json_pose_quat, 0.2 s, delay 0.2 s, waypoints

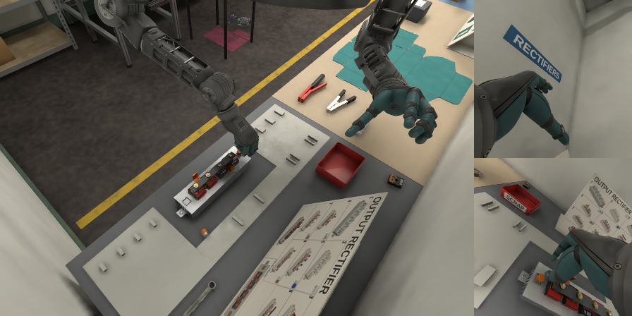R 251 -130 86, 1 -1 -100, 61 79 0, 14, tips 15 26 125, 15 67 126, 6 43 74, -10 40 66. L 460 93 445, 77 -61 -15, -50 -44 -75, 96, tips 15 12 123, 21 -106 124, 4 -106 125, -13 -107 122. Base. Camera 800 -137 805, -58 -2 -81, -7 100 3
{"right": {"position": [0.251, -0.130, 0.086], "rotation": [0.007, 0.322, 0.947, -0.004], "gripper": 0.014, "thumb": [0.015, 0.026, 0.125], "index": [0.015, 0.067, 0.126], "middle": [0.006, 0.043, 0.074], "ring": [-0.010, 0.040, 0.066]}, "left": {"position": [0.460, 0.093, 0.445], "rotation": [0.060, -0.548, 0.525, -0.648], "gripper": 0.096, "thumb": [0.015, 0.012, 0.123], "index": [0.021, -0.106, 0.124], "middle": [0.004, -0.106, 0.125], "ring": [-0.013, -0.107, 0.122]}, "base": [0.000, 0.000, 0.000]}

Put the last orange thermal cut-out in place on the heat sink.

{"right": {"position": [0.257, -0.132, 0.109], "rotation": [0.007, 0.322, 0.947, -0.003], "thumb": [0.016, 0.026, 0.125], "index": [0.015, 0.068, 0.126]}, "left": {"rotation": [0.059, -0.548, 0.526, -0.648]}}
